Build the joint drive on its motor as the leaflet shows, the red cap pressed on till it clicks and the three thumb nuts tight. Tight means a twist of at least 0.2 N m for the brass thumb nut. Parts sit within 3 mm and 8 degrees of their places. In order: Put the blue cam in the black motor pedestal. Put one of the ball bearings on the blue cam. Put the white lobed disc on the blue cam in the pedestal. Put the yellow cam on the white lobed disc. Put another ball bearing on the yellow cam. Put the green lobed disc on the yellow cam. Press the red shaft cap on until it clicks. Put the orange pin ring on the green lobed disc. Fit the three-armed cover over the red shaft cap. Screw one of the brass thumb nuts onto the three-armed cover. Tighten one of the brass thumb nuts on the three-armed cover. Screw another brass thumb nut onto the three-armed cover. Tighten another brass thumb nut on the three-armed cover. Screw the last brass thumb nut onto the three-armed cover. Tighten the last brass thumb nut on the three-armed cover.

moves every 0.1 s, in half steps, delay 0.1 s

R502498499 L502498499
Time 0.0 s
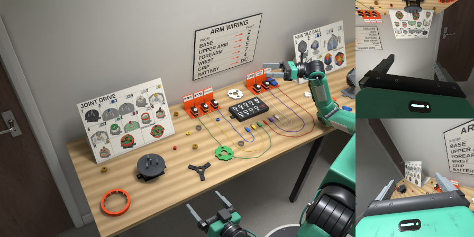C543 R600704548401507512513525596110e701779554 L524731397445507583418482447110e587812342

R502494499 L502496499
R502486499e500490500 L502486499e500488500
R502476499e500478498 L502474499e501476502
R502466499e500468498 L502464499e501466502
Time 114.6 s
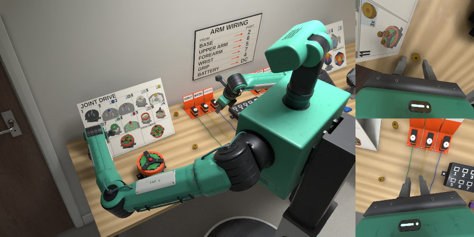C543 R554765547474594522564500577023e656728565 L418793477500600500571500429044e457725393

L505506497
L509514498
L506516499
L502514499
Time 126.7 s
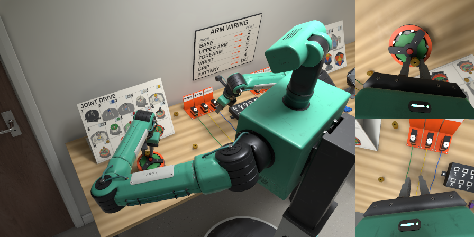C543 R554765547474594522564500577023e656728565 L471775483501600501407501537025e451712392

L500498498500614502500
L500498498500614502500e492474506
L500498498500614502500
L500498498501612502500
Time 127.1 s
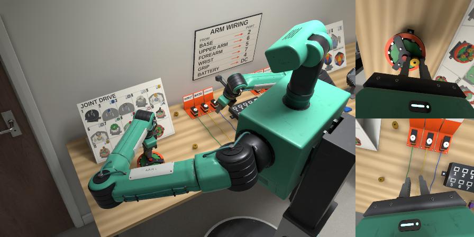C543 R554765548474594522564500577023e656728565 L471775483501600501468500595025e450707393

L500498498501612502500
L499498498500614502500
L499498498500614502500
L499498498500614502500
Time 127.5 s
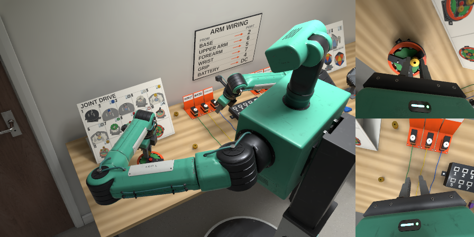C543 R554765548474594522564500577023e656728565 L471775483501600501551498586025e449704393

L499498498500612502500
L499498498500614502500
L499498498500606502500
L499498498500566502500
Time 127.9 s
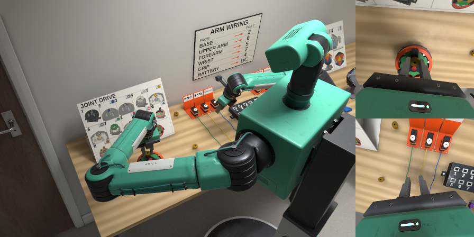C543 R554765548474594522564500577023e656728565 L471775483502600501598498519025e448701394

hold
hold
hold
L499498498501452502510
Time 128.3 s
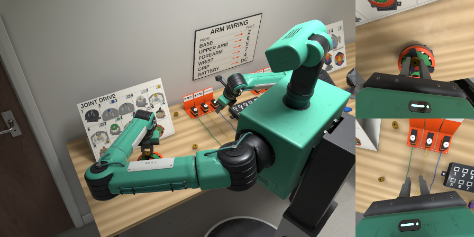C543 R554765548474594522564500577023e656728565 L471775483502600501600498509025e448700394

L499498498500404502509e501508502
L500498498500386500500
L502496499500386500500
L503498497500386498500
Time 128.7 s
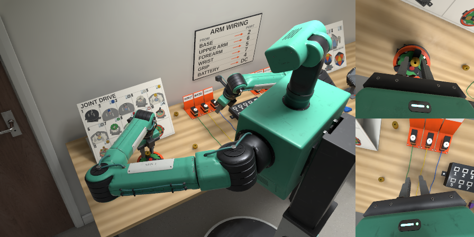C543 R554765547474594522564500577023e656728565 L470775483500600501564499577034e448703393

L500498498502386499500
L500500498500386500500
L502500499500386500500
L502498500502386500500
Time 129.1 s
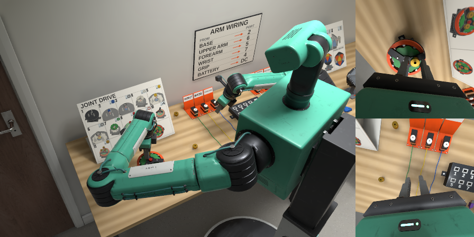C543 R554765548474594522564500577023e656728565 L471775483500600501472499596034e449707393

L500498498502386499500e504514499
L502498499500388498500
L500498498500388498500
L500498498500388500500
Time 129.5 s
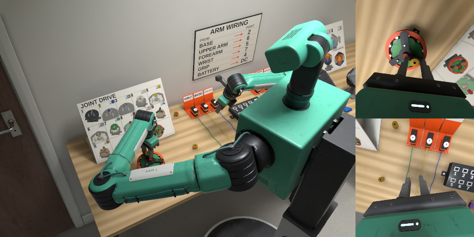C543 R554765548474594522564500577023e656728565 L470775483501600501414500550034e451711392

L502500499500386500500
L502500500502386500500
L502498499500388500500
L502498499500388498500
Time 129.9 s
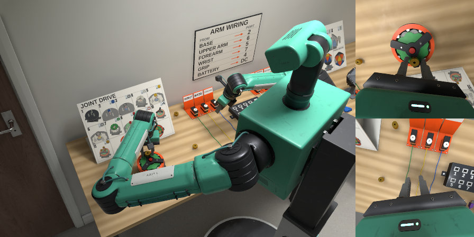C543 R554765548474594522564500577023e656728565 L470775483500600501406501467034e452716391

L502498499500386498500
L502500499500386500500e508518502
L500498498500386500500
L500498498500386500500
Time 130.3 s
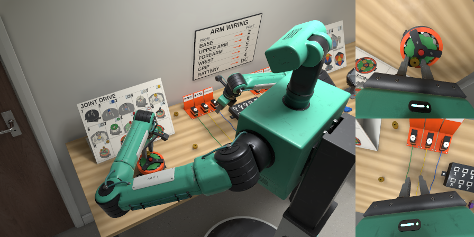C543 R554765548474594522564500577023e656728565 L470775483501600501464501407034e454720391

L500498498500386500500
L502500499500388500500
L502500499500388500500
L502498499500386498500
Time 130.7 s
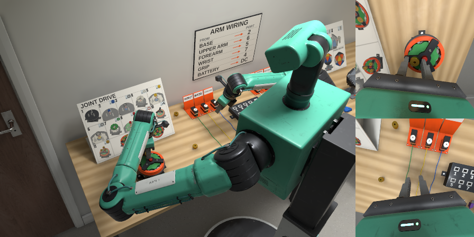C543 R554765547474594522564500577023e656728565 L471775483501600501548501412034e457726391

L500498498500394498500
L500500498500434500500
hold
hold
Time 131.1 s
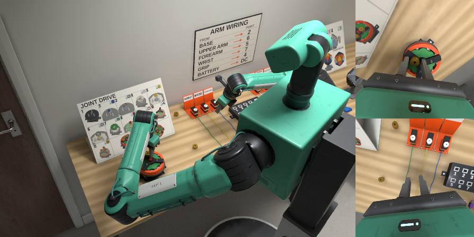C543 R554765547474594522564500577023e656728565 L470775483501600501585500447034e459730390

hold
L502498499500548500482
L502498499500596502500
L500498498500612502500
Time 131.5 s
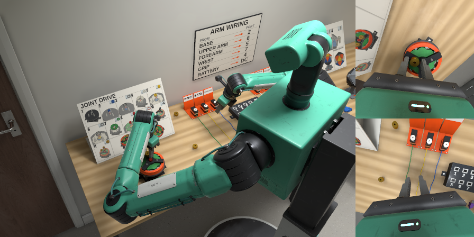C543 R554765548474594522564500577023e656728565 L470775483500600501560501420025e458727391

L500498498500612500500
L500498498500614500500
L500498498500614502500e485468503
L500498498500614502500
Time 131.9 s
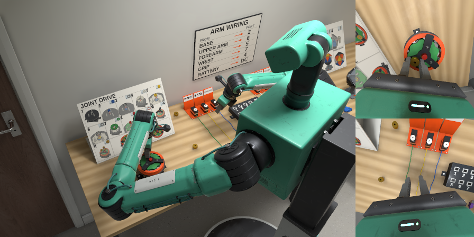C543 R554765548474594522564500577023e656728565 L471775483501600501479501402025e455721391

L500498498500614502500
L500498498500612500500
L500498498500612502500
L500498498500614502500
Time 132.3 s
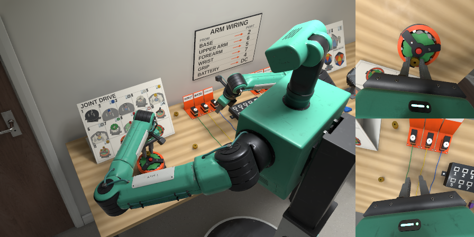C543 R554765548474594522564500577023e656728565 L471775483501600501412501453025e453716391

L500498498500614502500
L500498498500612502500
L500498498500614502500
L500498498500614502500
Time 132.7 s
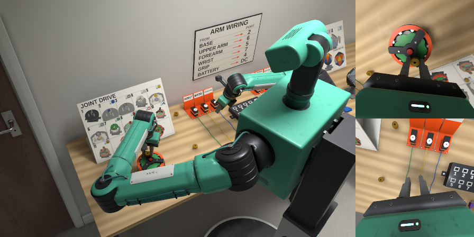C543 R554765548474594522564500577023e656728565 L471775483501600501407500537025e451712392

L499498498500614502500
L499498498500614502500
L499498498500612502500
L499498498501612502500
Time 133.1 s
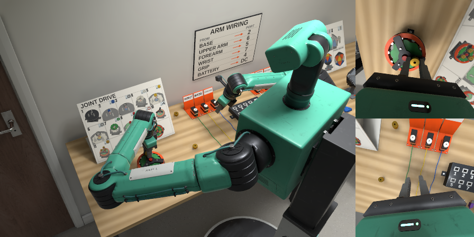C543 R554765548474594522564500577023e656728565 L471776483501600501478499598025e450708392

L499498498501614502500e493476504
L499498498501614502500
L499498498500614502500
L499498498500612502500
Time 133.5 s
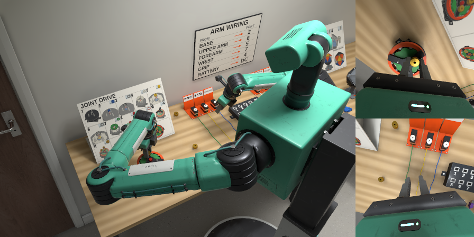C543 R554765548474594522564500577023e656728565 L471776483501600501560498580025e448703393

L499498498501612504500
L499498498501614504500
L499498498500606502500
L499498498500566502500
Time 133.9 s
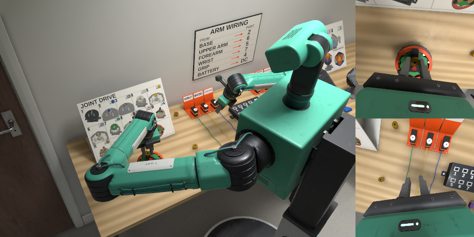C543 R554765548474594522564500577023e656728565 L471776483501600502598499519025e448700394

L499498498500522502500
hold
hold
L499496498500450502510
